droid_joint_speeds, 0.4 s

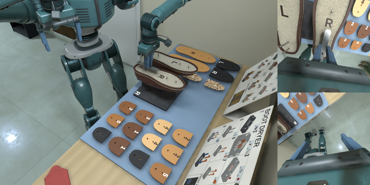R joints 125 58 -91 121 -59 105 -114, 329 -226 389, 0 0 -100, 0 -100 0, 110. L joints 99 34 -101 110 -85 82 -85, 412 103 199, 0 0 -100, 34 -94 0, 17. Torso joints 432. Base. Camera 1035 -387 786, -59 41 -70, 57 82 0

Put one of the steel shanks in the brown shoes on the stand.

[0.00, 0.00, 0.00, 0.00, 0.00, 0.00, 0.00, 0.00, -0.10, -0.01, -0.06, -0.01, -0.11, -0.08, 0.01, 0.88, 0.000, 0.000, 0.000, 0.000]
